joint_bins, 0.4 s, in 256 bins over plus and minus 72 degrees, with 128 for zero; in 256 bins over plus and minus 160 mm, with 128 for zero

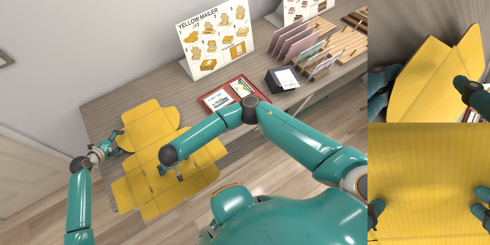R joints 84 17 -81 91 65 -82 3, 405 77 819, 16 1 -99, 1 100 1, 102, tips 0 -60 146, 12 60 145, -12 58 147. L joints 45 46 -25 74 83 -53 140, 627 236 848, 49 -56 -67, 44 -50 74, 57, tips 0 37 146, 12 -36 146, -12 -37 146. Torso joints 477. Base. Camera 158 70 1609, 45 -15 -88, -48 -87 -11

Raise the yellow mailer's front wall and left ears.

128 128 128 128 128 128 128 199 128 129 128 128 126 129 128 128 128 122 132 134 140 139 127 88 113 128 128 128 128 128 128 128 129 128 128 128 128 128
